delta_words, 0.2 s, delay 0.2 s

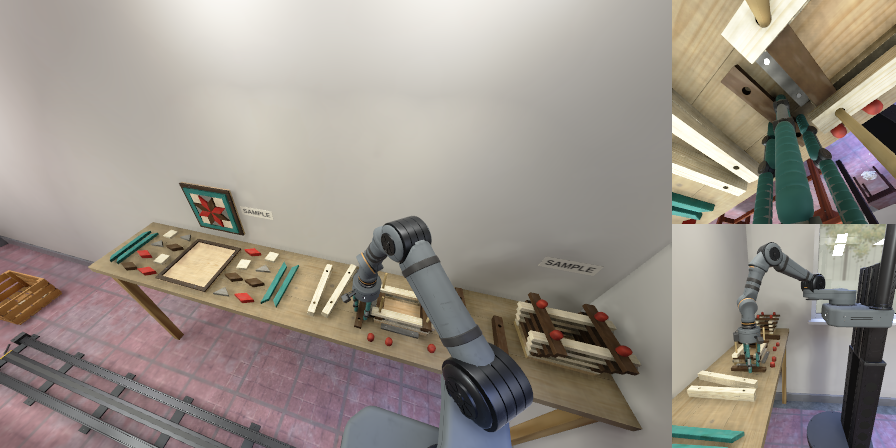R 110 848 477, 0 100 0, 96 0 -29, 40. Base. Camera 868, 0 64 77, 100 0 0

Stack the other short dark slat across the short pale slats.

R left 7 up 77 near 8 close 9 B500500500
